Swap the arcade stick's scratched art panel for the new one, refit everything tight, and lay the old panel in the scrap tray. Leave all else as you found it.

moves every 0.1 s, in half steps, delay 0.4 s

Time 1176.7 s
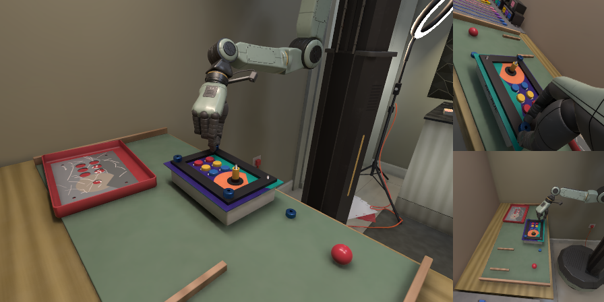C524 R494567415500600500460500409007t519538648i521573650m508554576r486551567e573510493

R502500500500550502500
R500500500502550502500
R500500500502550500500
R502500500500550500500
R502500500500554500500
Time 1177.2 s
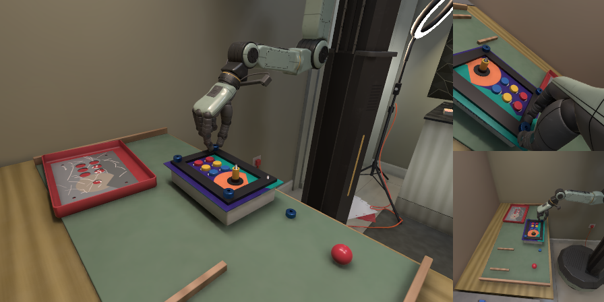C524 R494567415500600499421500439007t519538648i521573650m508554575r486551567e578510496

R500500500500558500500
R500500500502560500500
R500500500502564498500
R500500500500566498500
R500500500500566500500
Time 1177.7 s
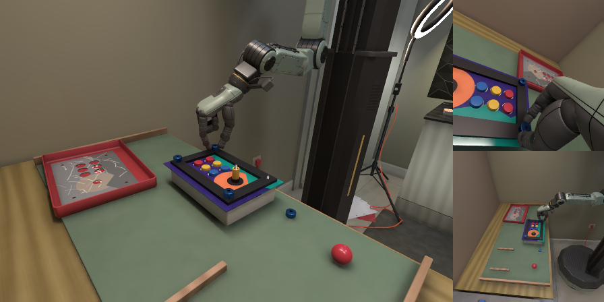C524 R494567415500600499400500491007t519538648i521573650m508554575r486551567e576510493

R502500500502558500500t505512497
R502500500502546498500
R500498500502532498500
hold
hold
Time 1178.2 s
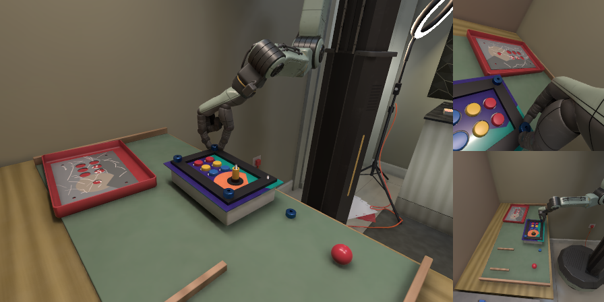C524 R494567415499600500412500548007t517538648i521573650m508554575r486551567e568508480

R502498500500500500500t506513496
hold
hold
R502500500500502500500
R502500500500506500500
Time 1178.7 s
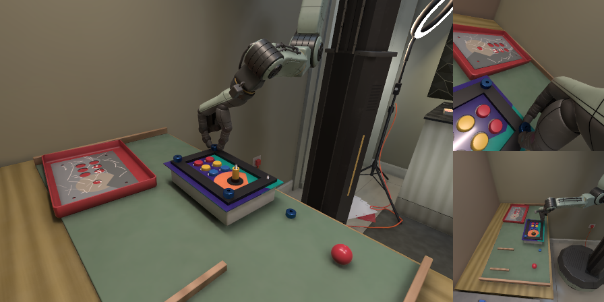C524 R494567415500600500418500557007t518538648i521573650m508554575r486551567e566507475

R500498502500512500500t507513497
R500498502500516500500
R502500500500520498500
R502498500500524498500
R500500500500526500500
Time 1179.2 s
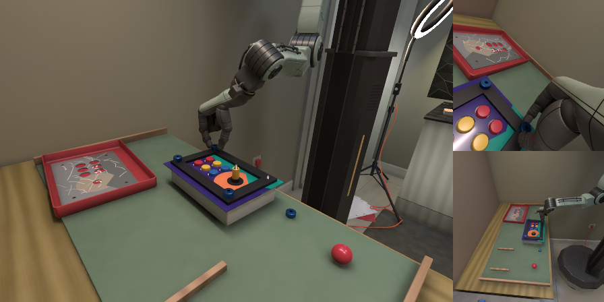C524 R494567415500600500421500561007t518537648i521573650m508554575r486551567e565507474

R502500500500526500500
R502498502500522500500
R502498502500518500500
hold
hold
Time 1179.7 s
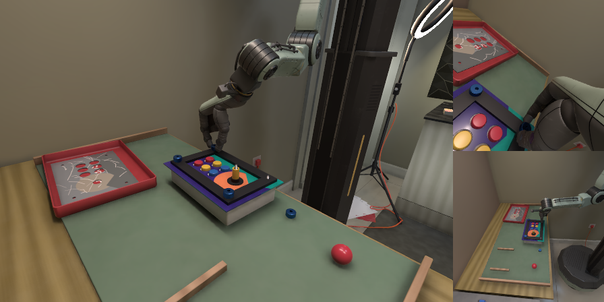C524 R494567415500600500435500576007t520538648i521573650m508554575r486551567e561505468

Rt503509497i501491497
Rt501503499i500497499
Rt500499500i500501500
R500500500500502500500
Ri500501500
Rt501499500i500501500
Rt501497500i500503500
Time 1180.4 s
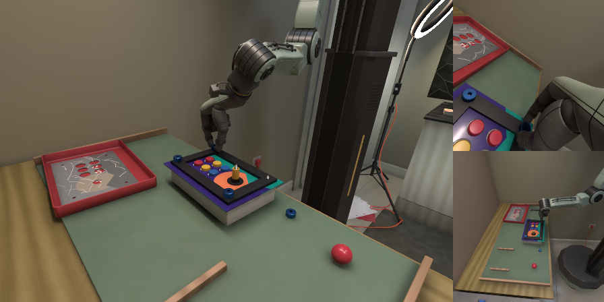C524 R494567415500600500441500581009t520537648i521574650m508554575r486551567e560504467

Rt501493500i499508500m500498503r500499503
Rt499490500i498510499m500499505r500499506
Rt499489500i498511499m500498509r500499507
Rt499493500m500499509r501499507
Ri500504500m500500508r501499506
Rm500501505r501498505
